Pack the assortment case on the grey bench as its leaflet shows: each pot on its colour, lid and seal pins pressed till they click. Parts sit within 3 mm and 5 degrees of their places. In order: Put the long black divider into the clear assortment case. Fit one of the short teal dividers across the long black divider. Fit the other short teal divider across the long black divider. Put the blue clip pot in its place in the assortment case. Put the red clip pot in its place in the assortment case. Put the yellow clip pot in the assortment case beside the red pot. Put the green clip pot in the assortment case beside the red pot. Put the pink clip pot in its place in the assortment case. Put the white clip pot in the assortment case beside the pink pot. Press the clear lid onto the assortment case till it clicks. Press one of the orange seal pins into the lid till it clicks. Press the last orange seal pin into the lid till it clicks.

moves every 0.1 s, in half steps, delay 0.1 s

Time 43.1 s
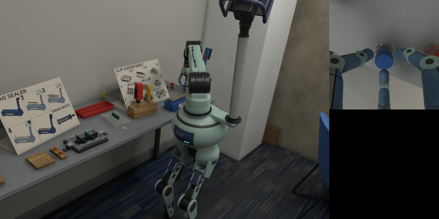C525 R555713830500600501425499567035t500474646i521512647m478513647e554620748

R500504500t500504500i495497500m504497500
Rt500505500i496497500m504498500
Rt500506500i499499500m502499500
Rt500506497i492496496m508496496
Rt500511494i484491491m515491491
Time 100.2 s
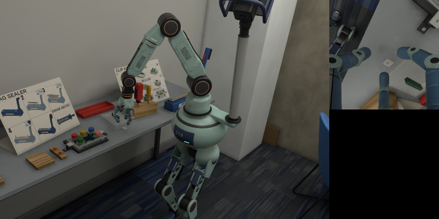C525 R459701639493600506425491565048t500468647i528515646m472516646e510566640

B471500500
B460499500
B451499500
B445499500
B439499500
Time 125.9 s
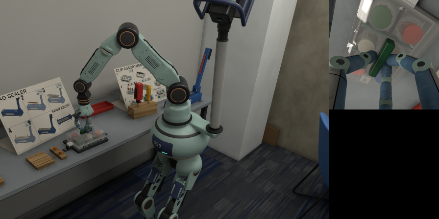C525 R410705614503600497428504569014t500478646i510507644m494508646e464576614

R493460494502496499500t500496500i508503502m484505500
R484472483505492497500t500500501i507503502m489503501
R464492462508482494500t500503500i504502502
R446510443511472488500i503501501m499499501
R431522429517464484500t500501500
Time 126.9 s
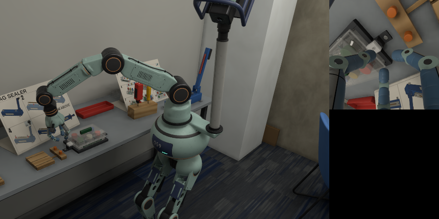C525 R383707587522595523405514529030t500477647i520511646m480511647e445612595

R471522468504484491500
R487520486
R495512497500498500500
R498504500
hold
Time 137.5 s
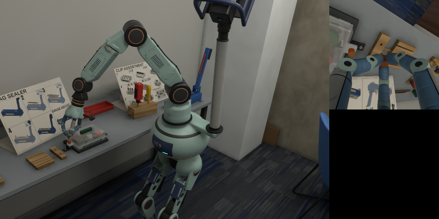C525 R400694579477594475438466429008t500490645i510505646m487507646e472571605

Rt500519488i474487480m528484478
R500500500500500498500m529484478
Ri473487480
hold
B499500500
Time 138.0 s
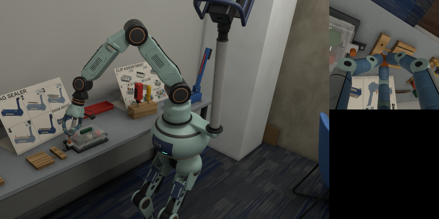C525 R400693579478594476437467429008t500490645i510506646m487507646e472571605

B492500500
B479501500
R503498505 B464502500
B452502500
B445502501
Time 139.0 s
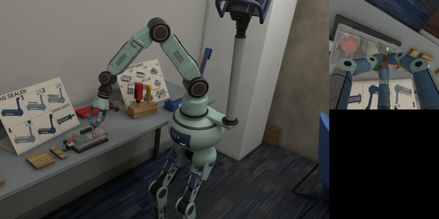C525 R429693609478594475438467429008t500490645i510506646m487507646e502571635

Rt499519489i473488480 B488500500
hold
hold
R496510516 B499500500
R498518541
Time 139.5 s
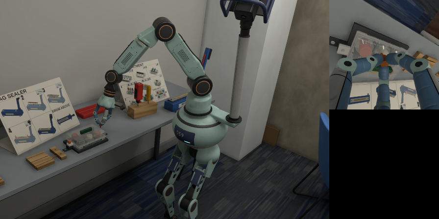C525 R431694612478595476438467429008t500490645i510506646m487507646e503571638

R496528567
R489538576500500502500
R484542570
R485540558
R489536534
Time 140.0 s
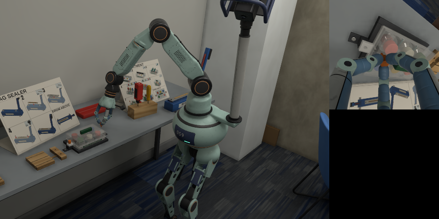C525 R429703630478594475438466429008t500490645i510506646m487507646e496576646

R495530513
R498518501
R500506500
hold
Rt499519488m530484477
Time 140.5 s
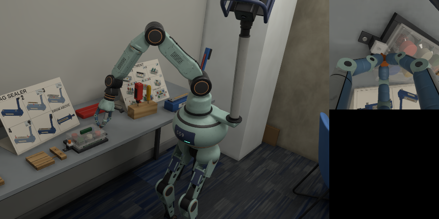C525 R428708633477594475438467429008t500490645i510506646m487507646e493579646

Rt499519489
R502502500t499519489
R504506501t499519489
R501508502t499519488i473489480
R500510502t499519488
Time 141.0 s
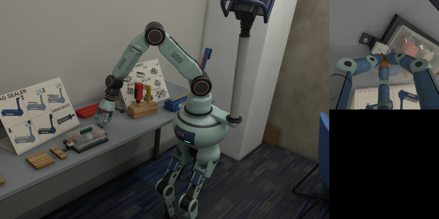C525 R428709633477594475438467429008t500489645i510506646m487507646e493580646

R500512500t499519488
R500512500t499518488i473488480
R500510500t499518489
R498514500t499521487i470486476m534482472
R499514498t499524484i467484472m536481467
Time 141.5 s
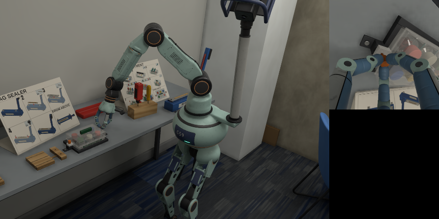C525 R428712633477594475438466429008t500490645i510506646m487507646e491581646

R497516497t499526482i465482468m539479463
R499518498t499526482
R497520497t499525483m538479465
R497522497t499525483
R497522497t500526481i466480467m536479467
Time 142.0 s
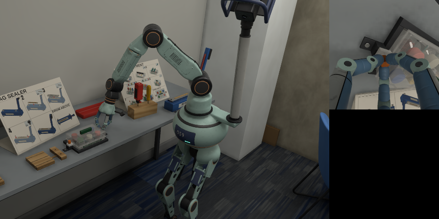C525 R428714633477594475438466429007t500491644i510506645m488507646e490582646

R497520495
R497520495503498497500
hold
hold
R499514498t500521487i472484477m530483477
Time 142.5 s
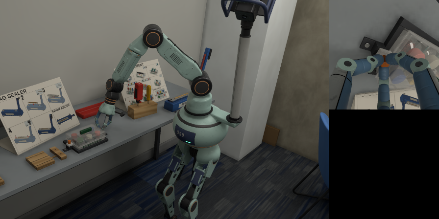C525 R428714633476594475438466429007t500491644i510506645m487507646e490583646

R500510500t500507496i489494494m511494494
R500506500t500499500i501500500m499500500
R502502500500500498500t500497500i502501500m498501500
R503498503t500495500i504502500m496502500
R503490503t500484501i513507500m489506500
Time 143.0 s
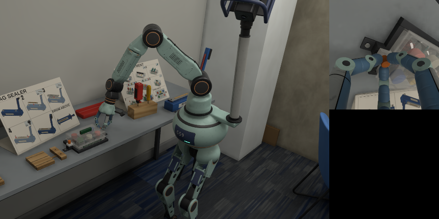C525 R428713633477594476438467429015t500487644i513508646m484509646e490582646

R501476502t500486502i514508500m488507500
R502462500i509505500m493504500
R500442500t500496501i503502501m499501500
R500428500
R500422500
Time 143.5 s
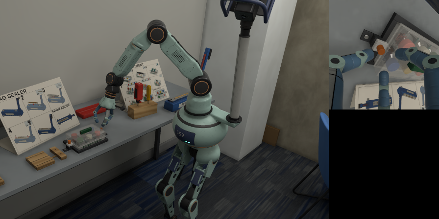C525 R429701634477594476438467429040t500473646i525514647m475514646e498574647

R500428500
R500444500
R500464500
R500482500
hold
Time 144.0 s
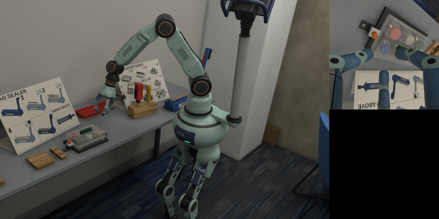C525 R429687634477594476438467429040t500472646i524514647m476514646e506568647

hold
hold
hold
hold
hold
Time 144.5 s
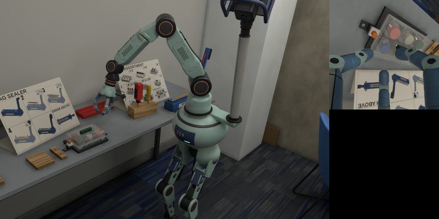C525 R429687634478594476438467429040t500472646i524514647m476514646e506568647

hold
hold
hold
hold
hold
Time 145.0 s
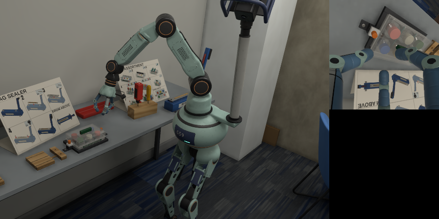C525 R429687634478594476438467429040t500472646i524514647m476514646e506568647

done
